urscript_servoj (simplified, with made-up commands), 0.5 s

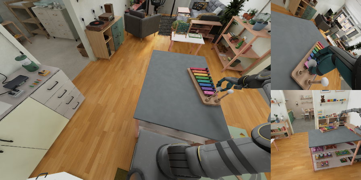R joints 76 35 53 78 0 52 -49, 528 -256 204, 0 1 -100, 97 23 0, 20, tips 12 21 104, 21 54 105, 5 54 105. Torso joints 515. Base. Head 15 52. Camera 38 177 663, 58 16 -80, 26 -97 0
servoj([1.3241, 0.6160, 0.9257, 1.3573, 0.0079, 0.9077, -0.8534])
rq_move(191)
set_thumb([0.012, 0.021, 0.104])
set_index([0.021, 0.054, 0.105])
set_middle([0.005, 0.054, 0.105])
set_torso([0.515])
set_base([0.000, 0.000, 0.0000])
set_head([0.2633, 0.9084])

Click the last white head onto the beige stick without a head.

servoj([1.2260, 0.6693, 0.8306, 1.2566, -0.0489, 0.8828, -0.7403])
rq_move(238)
set_thumb([0.014, 0.037, 0.100])
set_index([0.019, 0.046, 0.103])
set_middle([0.005, 0.047, 0.103])
set_head([0.2610, 0.9077])
